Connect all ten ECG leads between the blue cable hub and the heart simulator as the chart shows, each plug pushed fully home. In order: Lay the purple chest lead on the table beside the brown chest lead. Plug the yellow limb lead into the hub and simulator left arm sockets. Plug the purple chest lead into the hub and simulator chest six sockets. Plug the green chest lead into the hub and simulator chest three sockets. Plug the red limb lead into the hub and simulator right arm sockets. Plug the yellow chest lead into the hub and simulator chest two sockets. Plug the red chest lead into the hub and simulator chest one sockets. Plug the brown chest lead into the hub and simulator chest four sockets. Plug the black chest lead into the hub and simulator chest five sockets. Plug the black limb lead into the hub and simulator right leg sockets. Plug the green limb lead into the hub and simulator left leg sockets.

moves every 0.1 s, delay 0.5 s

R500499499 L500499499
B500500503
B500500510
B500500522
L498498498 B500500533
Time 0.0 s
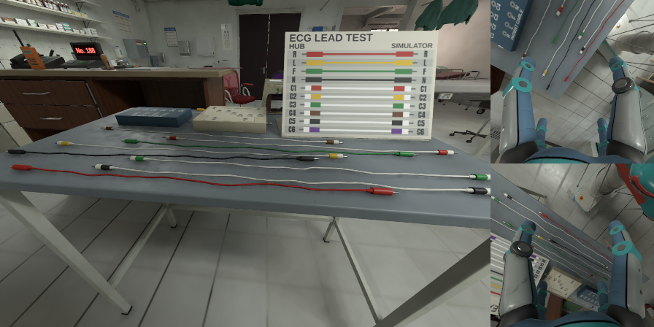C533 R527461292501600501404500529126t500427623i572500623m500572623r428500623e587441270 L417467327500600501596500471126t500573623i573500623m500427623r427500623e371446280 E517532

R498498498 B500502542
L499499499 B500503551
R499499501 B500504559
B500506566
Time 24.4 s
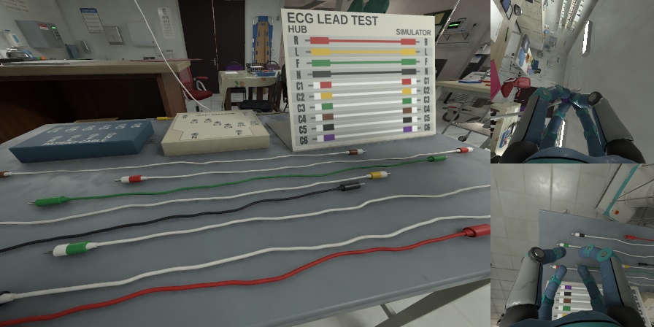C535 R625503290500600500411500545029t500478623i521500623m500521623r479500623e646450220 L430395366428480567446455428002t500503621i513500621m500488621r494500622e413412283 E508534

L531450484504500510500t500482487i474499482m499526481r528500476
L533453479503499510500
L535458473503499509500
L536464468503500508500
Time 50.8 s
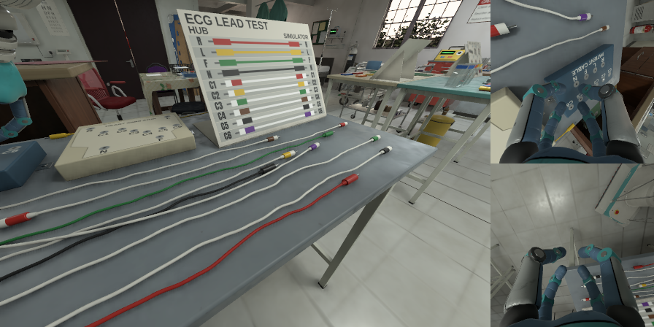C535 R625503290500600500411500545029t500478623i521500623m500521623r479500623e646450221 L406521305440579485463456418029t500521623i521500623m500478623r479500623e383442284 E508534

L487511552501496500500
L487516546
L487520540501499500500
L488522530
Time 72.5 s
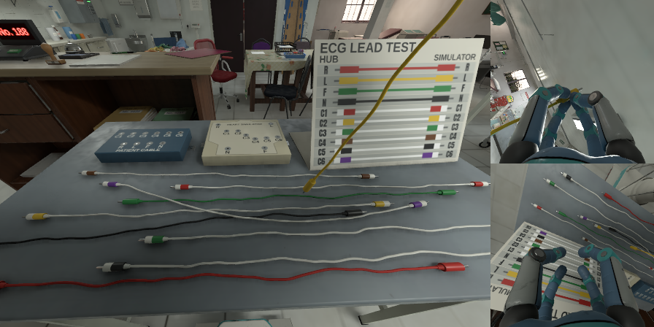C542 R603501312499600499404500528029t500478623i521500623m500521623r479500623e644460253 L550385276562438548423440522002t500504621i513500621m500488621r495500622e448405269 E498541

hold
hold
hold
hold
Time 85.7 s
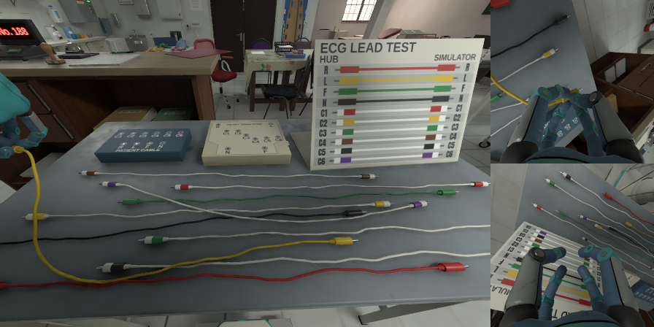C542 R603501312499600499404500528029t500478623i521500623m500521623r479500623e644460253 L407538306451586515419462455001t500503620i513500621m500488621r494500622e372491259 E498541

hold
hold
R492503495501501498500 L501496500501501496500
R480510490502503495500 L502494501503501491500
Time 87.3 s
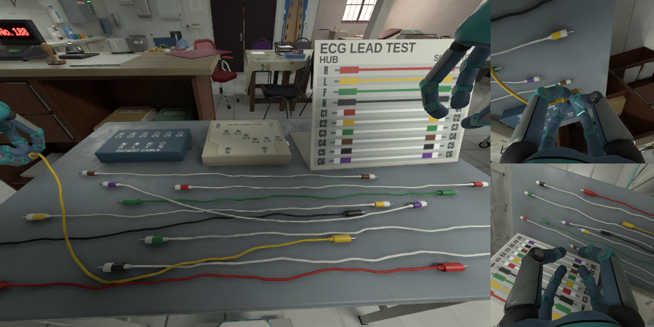C542 R570521297531595506415525547029t500478623i521500623m500521623r479500623e628466277 L405543310491595530416509446001t500503620i513500621m500488621r494500622e364496240 E498541

R473539486503507491500 L506493502506502480500
R476538487502506493500e451528499 L506493502506502481500
R479533489502503495500e460517497 L504494501505502483500
R482529491e470518495 L503496501504502486500
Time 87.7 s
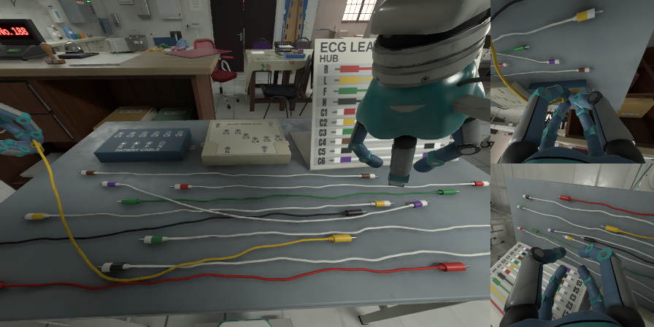C542 R552536289549587507427537558029t500478623i521500623m500521623r479500623e597464296 L408540312526589538423543453001t500503620i513500621m500488621r494500622e360495228 E498541

R490519494 L503497500503501491500
R497506498 L502497500
L500498500500500499500
hold
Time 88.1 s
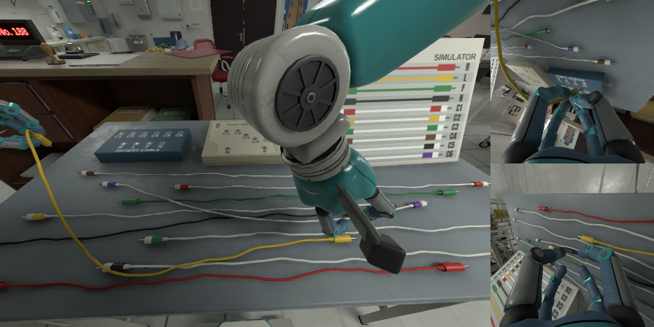C542 R540553283561579505438543566029t500478623i521500623m500521623r479500623e571475299 L411537313552574543438567460001t500503620i513500621m500488621r494500622e361500221 E498541

L500498499
R501499499t500504500i497500500m500498500r502500500
R503507496500495500500t500505500i496500500m500496500r504500500
R506517494500490500500t500505500i495500500
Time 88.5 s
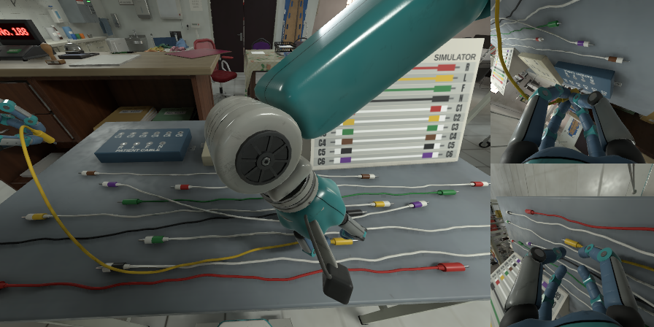C542 R537560282562579505439544566029t500478623i521500623m500521623r479500623e562480298 L411536314560566545445575463001t500503620i513500621m500488621r494500622e362504218 E498541

R508518495500491500500t500505500i495500500m500496500r504500500
R508513498t500501500i498500500m500498500r502500500
R507508499t500506497i492500496m500492497r508500497
R505504499t500509495i487500493m500487494r513500494
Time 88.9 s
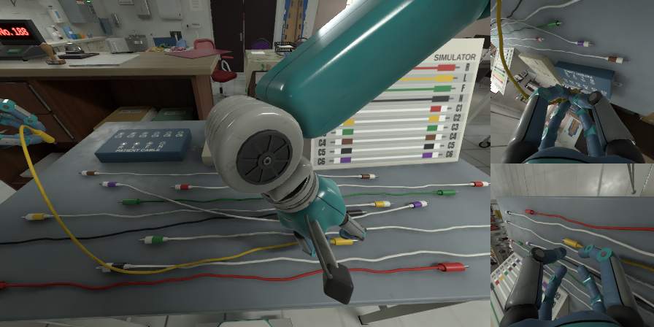C542 R537561282561579506438543566027t500480623i520500623m500521623r479500623e563480298 L411536313560566545446575462001t500503620i513500621m500488621r494500622e363504218 E498541

R505500500t500506497i491500496m500491496r509500496
R506497501t500497501i503500501m500502501r498500501
R509497502t500488503i513500504m500512504r488500504
R511498503t500488503i513500504m500512504r488500504
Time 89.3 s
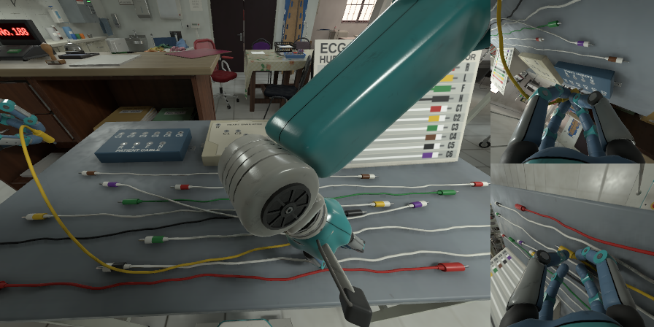C542 R540568280561579512432544559018t500485623i516500623m500517623r483500623e562484297 L411536313560566545446575462001t500503620i513500621m500488621r494500622e363504218 E498541

R511499502i514500504m500509502
R509499501i506500502
R505499500r498500500
Rm500503501
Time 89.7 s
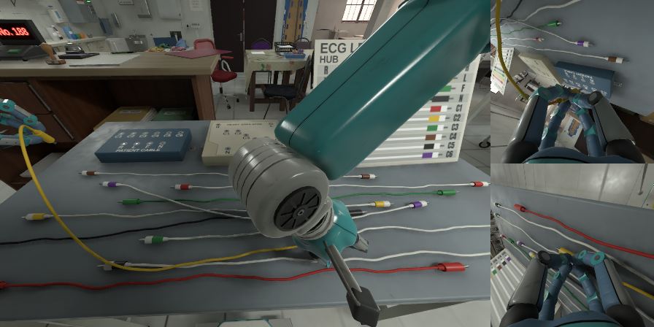C542 R542568281561579512432544559008t500489621i509500619m500510620r490500620e564485297 L411536313560566545446575462001t500503620i513500621m500488621r494500622e363504218 E498541

hold
hold
hold
Rt500505500i497500500m500498501r504500500
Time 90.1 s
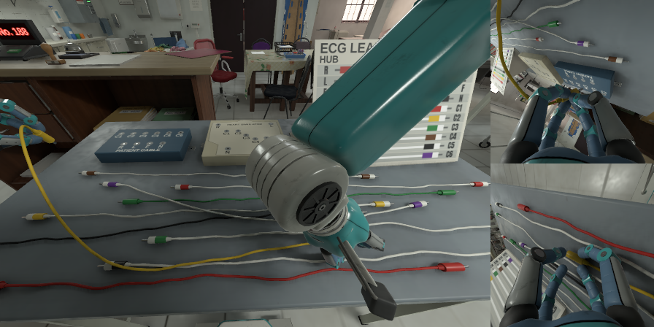C542 R546568282560579512432543559028t500479623i521500623m500520623r480500623e568484298 L411536313560566545446575462001t500503620i513500621m500488621r494500622e363504218 E498541

R499501499i496500500m500496501
R498503499t500505500i495500500r505500500
R498503498t500505500i496500500m500495500r505500500
Rt500505500i501500501m500501500r505500500
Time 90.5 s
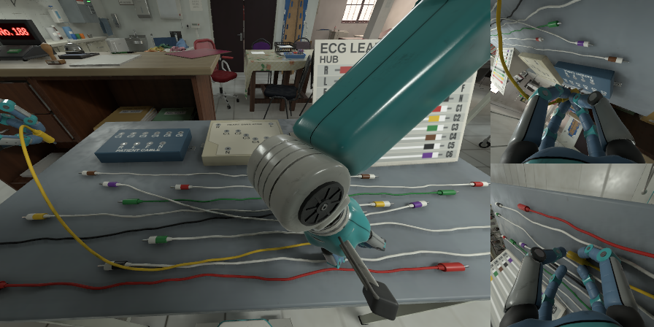C542 R547568282560579512432543559028t500478623i521500623m500520623r479500623e568484298 L411536313560566545446575462001t500503620i513500621m500488621r494500622e363504218 E498541

Rt500505500r505500500
R500502499t500505500r505500500
Rt500505500r505500500
Rt500505500i503500501m500502501r505500500
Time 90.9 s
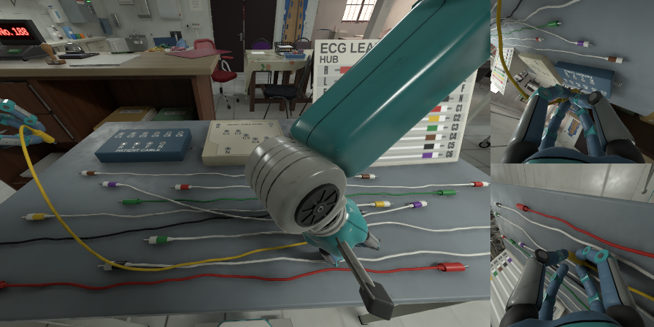C542 R546569282561579512432543559018t500484623i516500623m500515623r483500623e568484298 L411536313560566545446575462001t500503620i513500621m500488621r494500622e363504218 E498541

R500502499t500505500r506500500
Rt500501500r506500500
R500503499t500500499r507500501
Rt500503498i501500500m500501500r508500500
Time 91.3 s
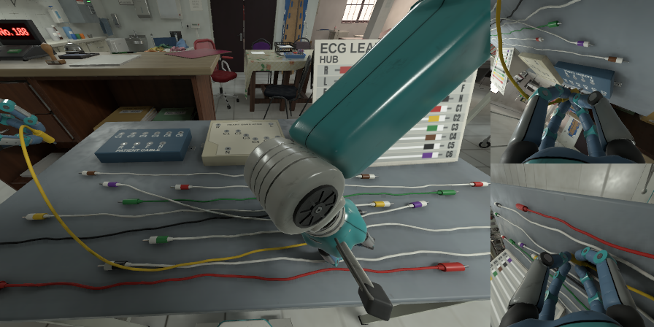C542 R546569282561579512432544559012t500490623i515500622m500515622r488500623e567484298 L411536313560566545446575462001t500503620i513500621m500488621r494500622e363504219 E498541

Rt500515492i484500492m500485492r520500486
Rt500524484i472500481m500472481r532500470
Rt500518488i476500485m500478486r527500476
Rt500516490i480500488m500482489r524500481
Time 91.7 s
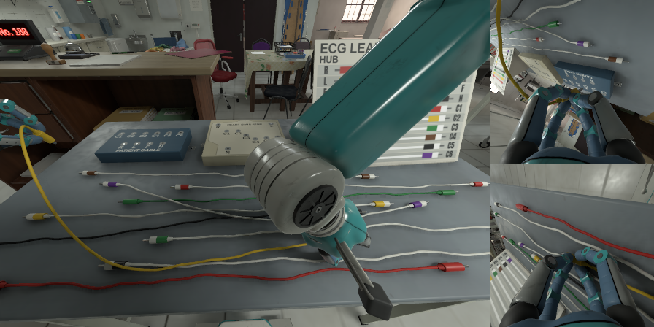C542 R546569282561579512432544559009t500492624i515500622m500515622r493500625e567484298 L411536313560566545446575462001t500503620i513500621m500488621r494500622e363504219 E498541

R500502499t500516489i480500487m500480488r525500480
R500497499t500517489i478500487m500479487r526500479
R499489500t500518488i477500486m500478486r527500478
R497475503t500517488i477500484m500477484r528500477
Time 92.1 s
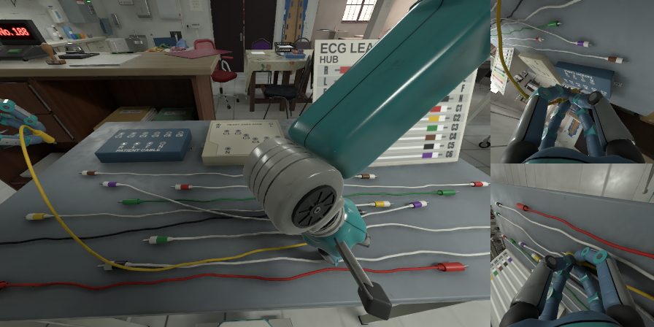C542 R546569282561578512432544559004t500495623i513500621m500513621r494500625e567484298 L411536313560566545446575462001t500503620i513500621m500488621r494500622e363504219 E498541

R495464506t500517488i476500483m500476483r529500476
R494463510t500517487i475500482m500475482r530500474e503470505
R493467512i474500481m500474481r531500473
R495479508t500518487m500473481
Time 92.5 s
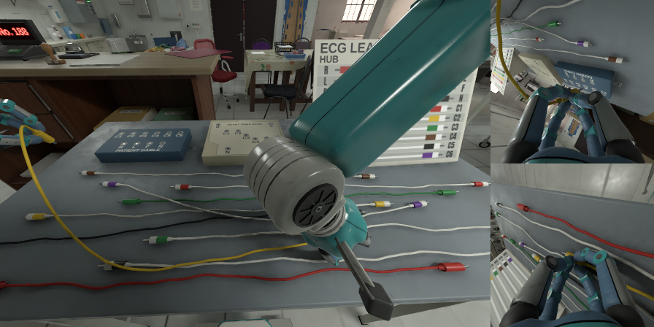C542 R546568282561579512432544559002t500498621i513500622m500513622r494500624e567484298 L411536313560566545446575462001t500503620i513500621m500488621r494500622e363504218 E498541

R498492502
hold
hold
Le496491501
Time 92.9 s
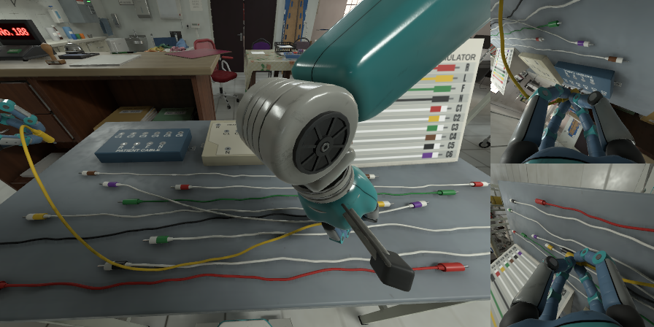C542 R544555285560579512432543559001t500499621i513500622m500513622r494500624e568475299 L411536313560566545446575462001t500503620i513500621m500488621r494500622e363504218 E498541

L501498500e489475503
Le486464505
Le488463507
Le491465508
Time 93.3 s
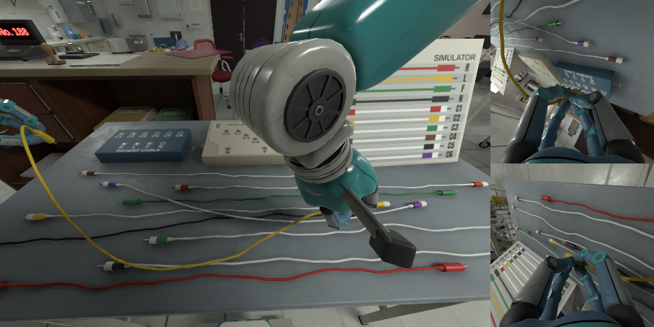C542 R543552287561579511432544559001t500499621i512500621m500513622r494500624e568471300 L411536313560566545446575462001t500503620i513500621m500488621r494500622e363504218 E498541

L500498499e493466509
Le496470511
Le498474511
Le499477510
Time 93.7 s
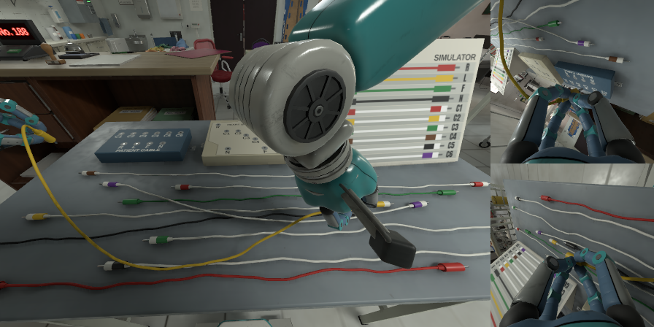C542 R543552287561579511432544559001t500499621i512500621m500513622r494500624e568471300 L412536314560566545446575462001t500503620i513500621m500488621r494500622e359495220 E498541

L501498499e500480510
Le500479509
Le500481509
Re500501500 L500498499500501500500e501485508
